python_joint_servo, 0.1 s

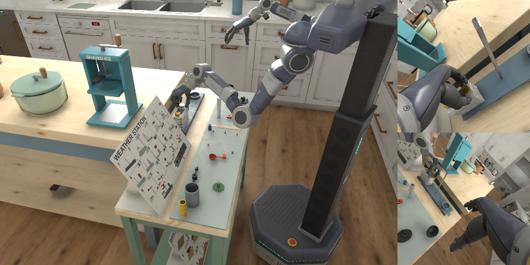R joints 41 74 -64 81 86 -68 -22, 584 -116 1118, 10 14 -99, 57 80 17, 96, tips 15 -12 123, 21 106 124, 4 106 125, -13 107 122, -28 104 102. L joints 39 35 -43 81 6 -74 31, 589 316 918, 0 -1 -100, -91 -42 0, 31, tips 15 -24 125, 23 -70 126, 6 -70 125, -10 -40 63, -21 -39 58. Torso joints 657. Base. Camera -356 1167 1705, 56 -57 -61, -73 -69 -2
right.servo_j([0.708, 1.289, -1.121, 1.415, 1.496, -1.182, -0.389])
right.gripper.move(0.096)
right.move_thumb(0.015, -0.012, 0.123)
right.move_index(0.021, 0.106, 0.124)
right.move_middle(0.004, 0.106, 0.125)
right.move_ring(-0.013, 0.107, 0.122)
right.move_little(-0.028, 0.104, 0.102)
left.servo_j([0.682, 0.611, -0.757, 1.414, 0.105, -1.290, 0.535])
left.gripper.move(0.031)
left.move_thumb(0.015, -0.024, 0.125)
left.move_index(0.023, -0.070, 0.126)
left.move_middle(0.006, -0.070, 0.125)
left.move_ring(-0.010, -0.040, 0.063)
left.move_little(-0.021, -0.039, 0.058)
torso.move(0.657)
base.move(0.000, 0.000, 0.000)

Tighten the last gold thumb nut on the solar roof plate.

right.servo_j([0.708, 1.287, -1.122, 1.416, 1.495, -1.181, -0.390])
left.servo_j([0.516, 0.664, -0.725, 1.319, -0.127, -1.494, 1.022])
left.move_thumb(0.016, -0.024, 0.125)
left.move_ring(-0.010, -0.039, 0.065)
left.move_little(-0.021, -0.039, 0.059)
torso.move(0.658)
